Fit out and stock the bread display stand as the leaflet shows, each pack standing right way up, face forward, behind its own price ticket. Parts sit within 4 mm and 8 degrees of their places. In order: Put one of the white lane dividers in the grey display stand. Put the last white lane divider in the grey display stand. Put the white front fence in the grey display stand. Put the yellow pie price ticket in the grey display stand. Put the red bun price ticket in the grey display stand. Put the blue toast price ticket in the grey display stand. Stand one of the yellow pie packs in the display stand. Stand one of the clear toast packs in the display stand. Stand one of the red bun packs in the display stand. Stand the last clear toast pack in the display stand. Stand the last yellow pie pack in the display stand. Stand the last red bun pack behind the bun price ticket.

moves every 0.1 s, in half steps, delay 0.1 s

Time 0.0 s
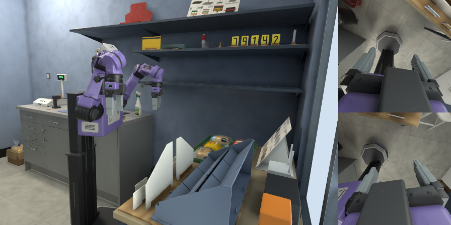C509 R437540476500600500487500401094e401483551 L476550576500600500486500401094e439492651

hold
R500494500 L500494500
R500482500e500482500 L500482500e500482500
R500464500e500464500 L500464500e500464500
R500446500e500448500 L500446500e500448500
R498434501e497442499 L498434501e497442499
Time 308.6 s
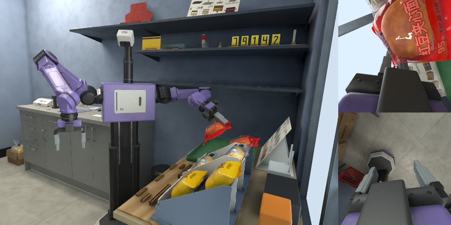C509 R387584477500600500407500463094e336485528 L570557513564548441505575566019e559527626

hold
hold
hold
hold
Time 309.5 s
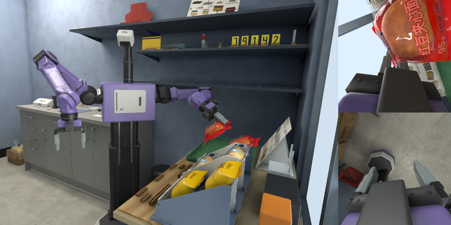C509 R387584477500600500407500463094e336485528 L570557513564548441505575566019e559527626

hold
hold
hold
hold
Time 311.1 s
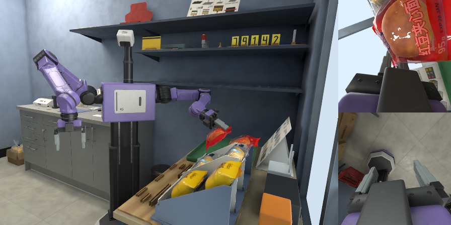C509 R387584477500600500407500463094e336485528 L571566511564535431514582555019e558530628

L512572492
L512560494
L510550496
L510542498
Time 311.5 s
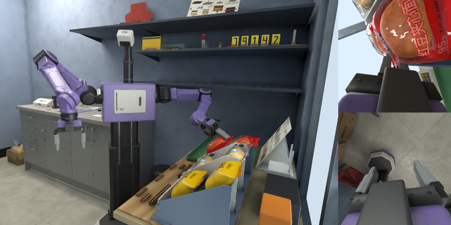C509 R387584477500600500407500463094e336485528 L573578510563534430515583554019e559531625

L508538498
L506526498
L504516498
hold
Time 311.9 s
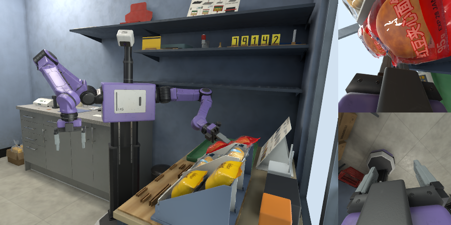C509 R387584477500600500407500463094e336485528 L575583509563534430515583554019e559531622

hold
hold
hold
hold
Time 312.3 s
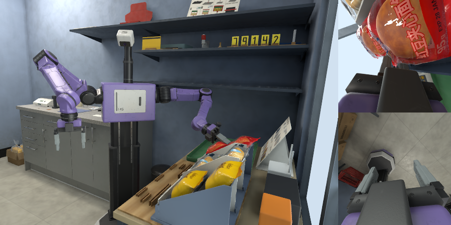C509 R387584477500600500407500463094e336485528 L575584509563534430515583554019e559531622

hold
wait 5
L494506502
L488510506502500500500
L484516508502500502500
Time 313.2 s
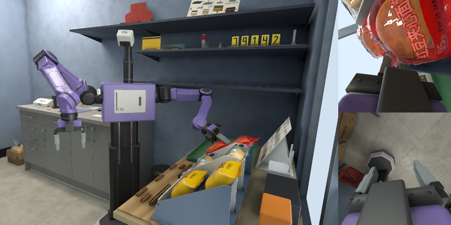C509 R387584477500600500407500463094e336485528 L575584509563534430515583554019e559531622

L484516508
hold
hold
hold
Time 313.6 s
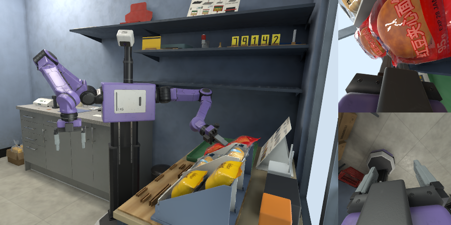C509 R387584477500600500407500463094e336485528 L572586510563535430514583554019e559531622

hold
hold
hold
hold
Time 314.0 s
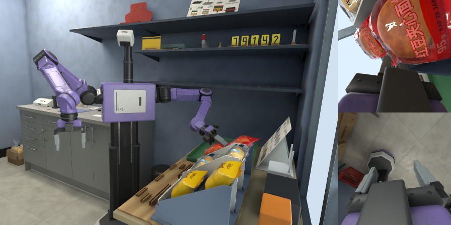C509 R387584477500600500407500463094e336485528 L572586511563535430514583554019e559531622

L500498500500500500521
L500498498
hold
L498496500
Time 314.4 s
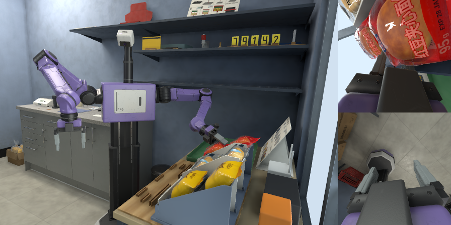C509 R387584477500600500407500463094e336485528 L572586510562535430514583554041e559531622

L488486512502498502500
L475472529504498504500
L463458541506498508500
L459448549506498510500
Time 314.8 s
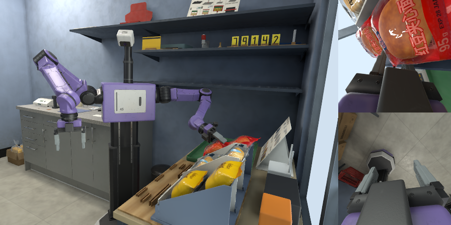C509 R387584477500600500407500463094e336485528 L570584513563537431513582556041e559532624

L463434547508496512500
L473420543512496514500
L489410544516494518500
L501408554519494524540
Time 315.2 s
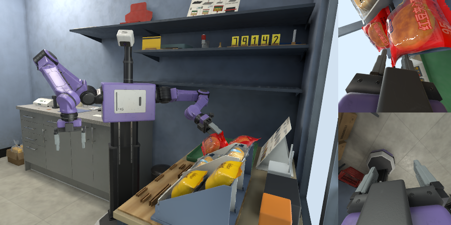C509 R387584477500600500407500463094e336485528 L564573521561545435506580560040e557534634

L508424578521492528540
L510444602523492530537
L511464620525492529500
L511476622525494529500
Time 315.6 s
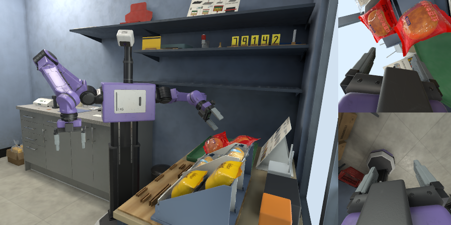C509 R387584477500600500407500463094e336485528 L566561533556560443492572569094e553539644

L510484606521494526500
L508488582516496520500
L505494550510496512500
hold
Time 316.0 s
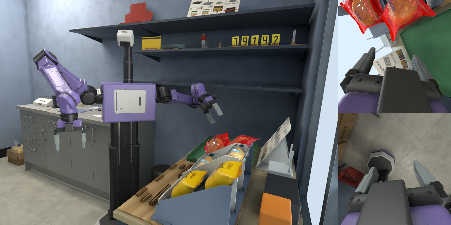C509 R387584477500600500407500463094e336485528 L567558550549573452482562576094e546547654

hold
L500500502
hold
hold
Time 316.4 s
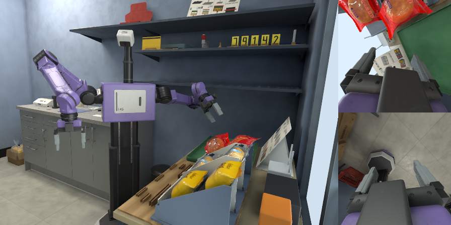C509 R387584477500600500407500463094e336485528 L567558552548574454480561577094e545547655

hold
hold
hold
hold
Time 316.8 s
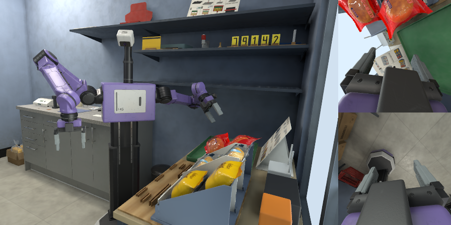C509 R387584477500600500407500463094e336485528 L567558552548574454480561577094e545547655

hold
hold
L498508500494500508468
L496518498486498516500
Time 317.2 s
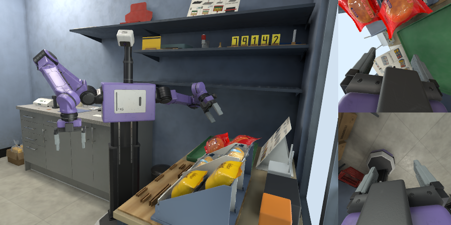C509 R387584477500600500407500463094e336485528 L567558552548574454480561577094e545547655

L494530496479496524500
L492538494473496531500
L492542494471496535500
L492544492469496537500
